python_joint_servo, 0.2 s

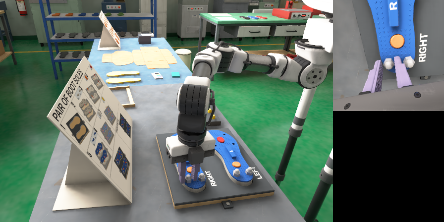R joints -5 100 -93 74 -79 90 150, 693 412 50, 0 0 -100, -94 -33 0, 23. Torso joints 575. Base. Camera 743 902 510, 2 -88 -48, -100 -3 2
arm.servo_j([-0.086, 1.753, -1.629, 1.295, -1.376, 1.567, 2.610])
arm.gripper.move(0.023)
torso.move(0.575)
base.move(0.000, 0.000, 0.000)

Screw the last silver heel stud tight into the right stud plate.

arm.servo_j([-0.087, 1.754, -1.628, 1.294, -1.376, 1.567, 2.615])
arm.gripper.move(0.033)
